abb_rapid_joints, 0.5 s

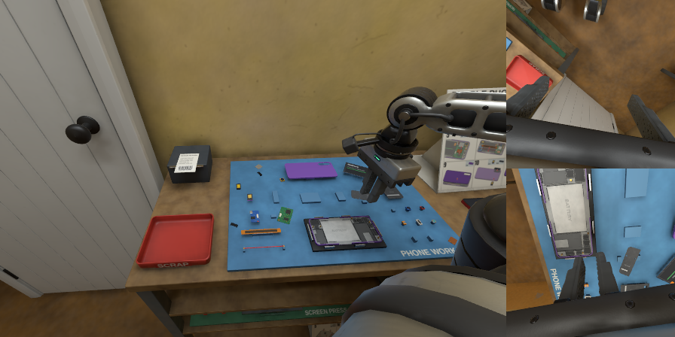R joints 73 112 -84 123 -89 79 -56, 241 -471 114, 0 0 -100, 92 -39 0, 17. L joints 115 47 -80 124 -60 102 -97, 300 150 305, 0 0 -100, 0 100 0, 110. Torso joints 414. Base. Head -35 39. Camera 110 -49 478, 63 -44 -64, -57 -82 0
T_ROB_R: MoveAbsJ [73.4,112.5,-83.6,122.8,-89.3,78.9,-56.4], vmax, fine, tool0;
T_ROB_R: g_MoveTo 17.2;
T_ROB_L: MoveAbsJ [114.8,46.6,-80.2,124.4,-59.6,102.2,-97.3], vmax, fine, tool0;
T_ROB_L: g_MoveTo 110.0;
Set_torso [414.5];
Set_base [0.0,0.0,0.0];
Set_head [-35.0,39.5];

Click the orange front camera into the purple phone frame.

T_ROB_R: MoveAbsJ [72.8,121.5,-91.4,117.7,-89.5,71.6,-20.1], vmax, fine, tool0;
T_ROB_L: MoveAbsJ [114.9,46.5,-80.1,124.2,-59.4,102.4,-97.3], vmax, fine, tool0;
Set_torso [413.0];
Set_head [-34.9,39.5];
